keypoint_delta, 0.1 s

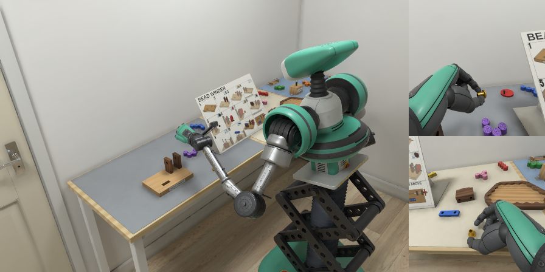R 499 943 1837, -61 71 -35, -50 -1 87, 16, tips 15 25 124, 15 68 125, 6 44 74, -10 40 66, -22 39 60. L -134 831 1481, -6 65 76, 74 54 -41, 0, tips 15 -37 125, 16 -60 126, 7 -44 69, -10 -41 61, -21 -40 55. Base. Camera 1773, -3 50 87, 100 6 0

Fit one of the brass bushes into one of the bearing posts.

R493511496498500504503500496t500500500i500500500m500500500r500500500l500500500 L500500500497497502504502498t500495499i501504499m500500500r500500500l500500500 B500500500
